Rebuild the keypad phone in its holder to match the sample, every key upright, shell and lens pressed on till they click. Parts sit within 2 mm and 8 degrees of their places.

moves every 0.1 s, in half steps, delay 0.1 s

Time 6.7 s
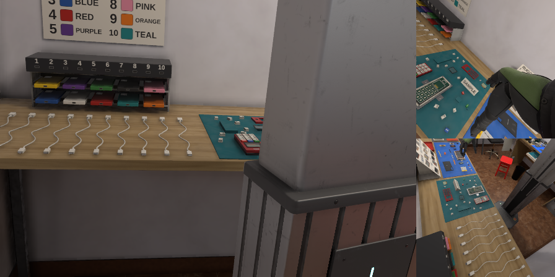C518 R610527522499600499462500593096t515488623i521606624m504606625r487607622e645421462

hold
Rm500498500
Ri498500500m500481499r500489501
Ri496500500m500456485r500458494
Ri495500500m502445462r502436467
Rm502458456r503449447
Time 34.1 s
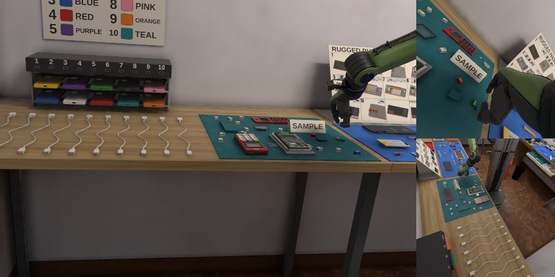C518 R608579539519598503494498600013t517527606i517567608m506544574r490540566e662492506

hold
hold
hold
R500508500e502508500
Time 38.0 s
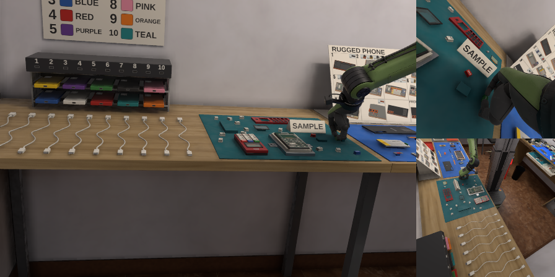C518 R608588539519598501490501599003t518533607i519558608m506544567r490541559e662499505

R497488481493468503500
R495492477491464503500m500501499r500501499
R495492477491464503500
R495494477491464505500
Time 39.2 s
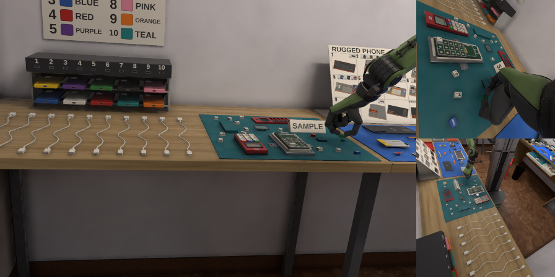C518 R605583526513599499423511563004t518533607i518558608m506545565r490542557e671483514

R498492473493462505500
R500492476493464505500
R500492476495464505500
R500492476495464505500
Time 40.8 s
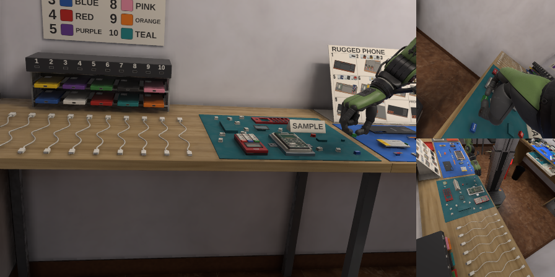C518 R602575504487599493405485472004t518533607i519558608m506545565r490542557e673473518

hold
hold
B501500500
B507500498
B519500493
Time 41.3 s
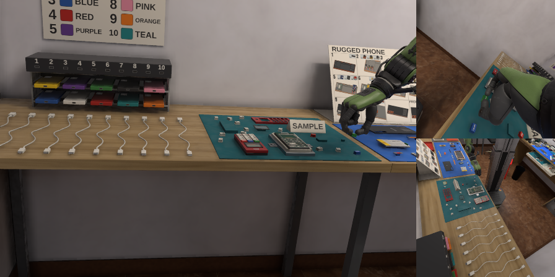C518 R601575504487599493405485473004t518533607i519558608m506545565r490542557e673473519

B533500488
Rt499503497i501495498 B546499484
B555499481
B560499479
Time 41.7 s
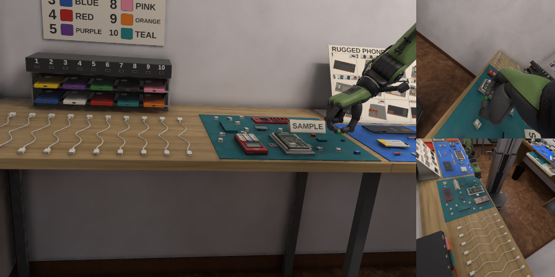C518 R590575507487599493404485476003t518533607i519559608m506545565r490542557e664473519

B562499479
B561499478
B557499480
B549499483
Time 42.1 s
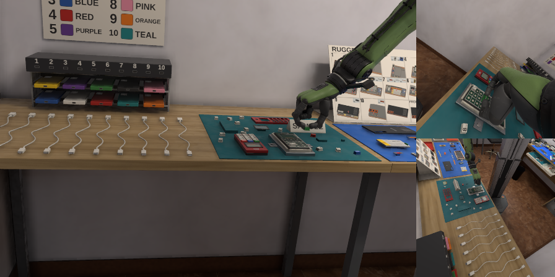C518 R570576513486599494403486482003t517533606i519559609m506545565r490542557e645473520

B538499487
B525500492
hold
hold
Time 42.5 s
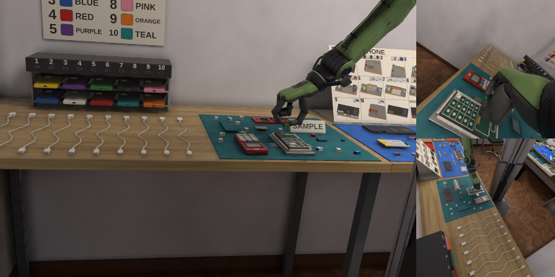C518 R558576517487599494402486486003t517533606i519559609m506545565r490542557e633473521

hold
hold
hold
hold
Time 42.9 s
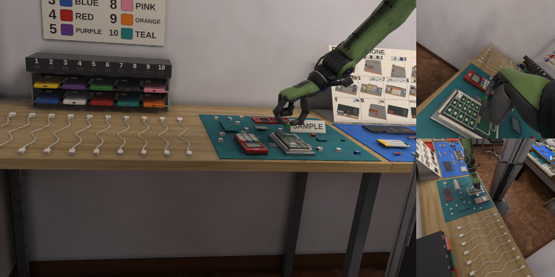C518 R559575516486599495402485486003t517533606i519559609m506545565r490542557e632473521

hold
hold
hold
R500508500e500508500
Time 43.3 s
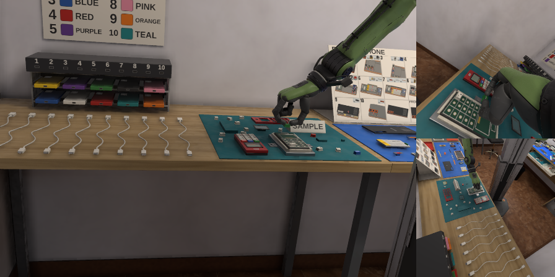C518 R559575516486599495402485486003t517533606i519559609m506545565r490542557e632473521

R498522500e500522500
R500530500e500530500
R500526500e500526500
hold
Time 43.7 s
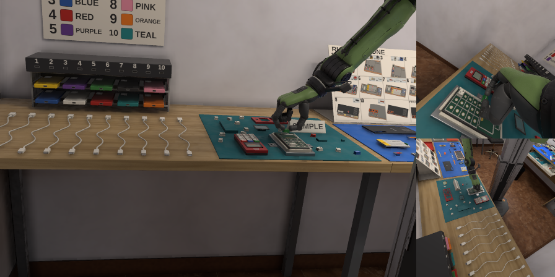C518 R559580516486599495402486486003t517533606i519559609m506545565r490542557e632476521

hold
hold
hold
hold
hold
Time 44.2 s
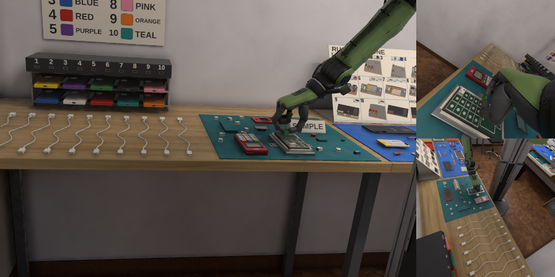C518 R559581516486599495402486486003t517533606i519559609m506545565r490542557e632478521

hold
Rt500502499
hold
hold
R499506504501502504500
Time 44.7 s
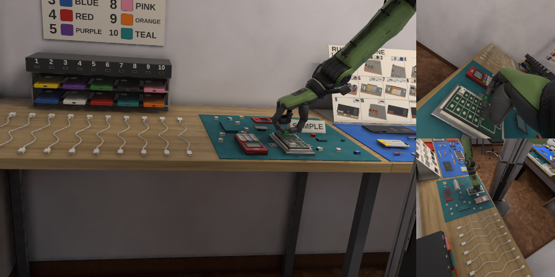C518 R559581516486599495402486486003t517533607i519558608m506545565r490542557e632478521

R499512506501504506500
R499514504503502507500
R502514500505500507500
R500512498505500505500
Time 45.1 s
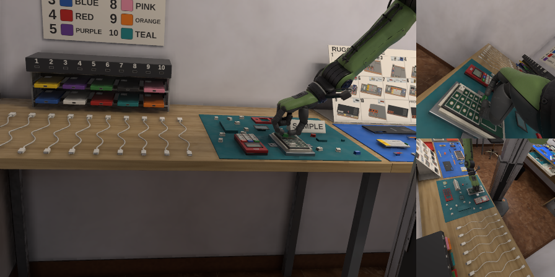C518 R559583518482598497403482487003t517533607i519558608m506545565r490542557e634481518

R500508498504500503500
hold
hold
R502502502
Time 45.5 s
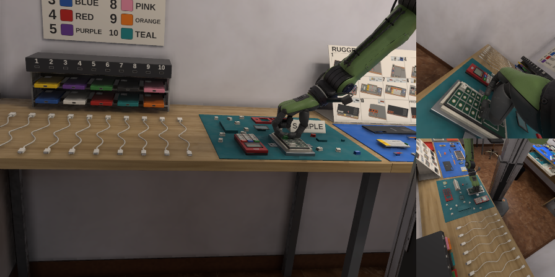C518 R559584517480598499403480487003t517533607i519558608m506545565r490542557e635484515

R503502505
hold
hold
hold
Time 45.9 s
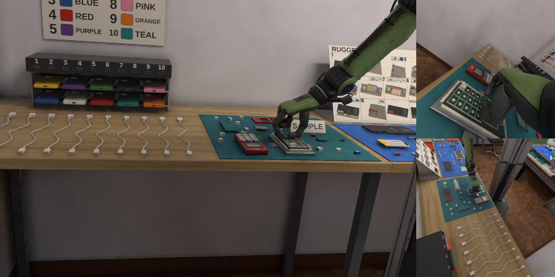C518 R559585518480598499403480487003t518533607i519559608m506545565r490542557e635484516

Rt500501499i500497498
Rt499500500i500499500
Rt500498500i500502500
Rt500496501i500503500
Rt500495500i500505500
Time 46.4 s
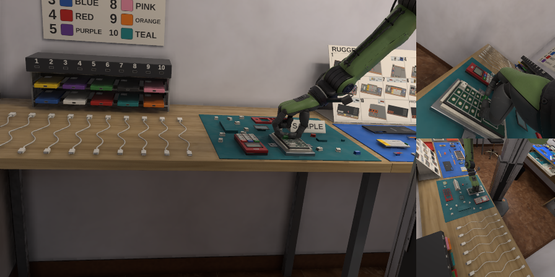C518 R560585518480598499403480487004t517533606i519559609m506545565r490542557e635484516

Rt500498500i499505500m500499504r500499503
Rm500500506r500499505
Ri499502499m500499507r500499506
Rm500500505r500499505
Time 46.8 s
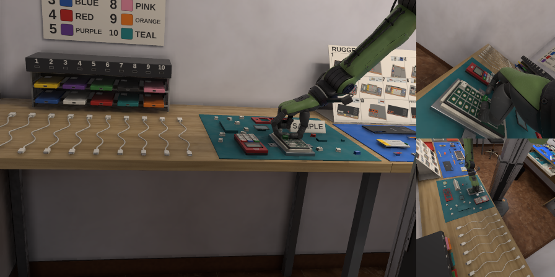C518 R560585518480598499403480487010t517529607i518565609m506544568r490541560e635484516

Rm500500503
Rm500500502r500500502
hold
Ri500499500r500500501
R500492500500496500500t500499500i500501500
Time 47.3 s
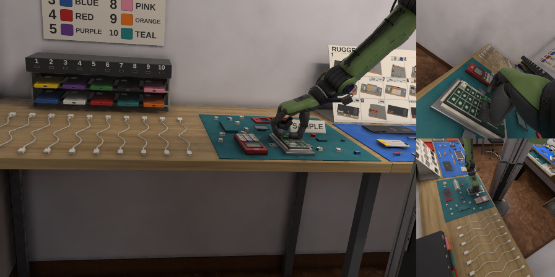C518 R560585518480598499403480487010t517529607i517566608m506543574r490540565e635484516

R500480498500486498500
R488476510501488496500i500501500
R470480536501502490500t500499500
R456488552504518488500
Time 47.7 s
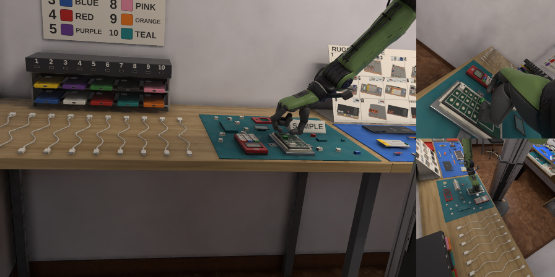C518 R559582519482598498404482480011t517528607i517566608m506543574r490540566e632479520

R452496553503530490500
R452500549503536496500
R454500548502538498500
R457500546502540498500
